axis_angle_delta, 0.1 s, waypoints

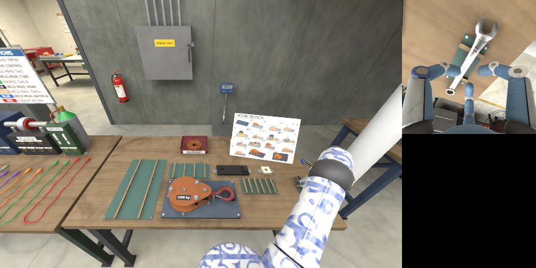R 488 -441 40, 1 1 -100, -3 -100 -1, 34, tips 0 -25 133, 22 13 133, -21 13 132. Base. Camera 27 150 745, 80 0 -60, -1 -100 0

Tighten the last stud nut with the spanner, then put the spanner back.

position: -0.6 -0.1 -2.9; rotation: -0.75 -0.64 0.16 0.1; gripper: 3.5; thumb: 0.0 0.0 0.0; index: 0.0 0.0 0.0; middle: 0.0 0.0 0.0
base: 0.0 0.0 0.0
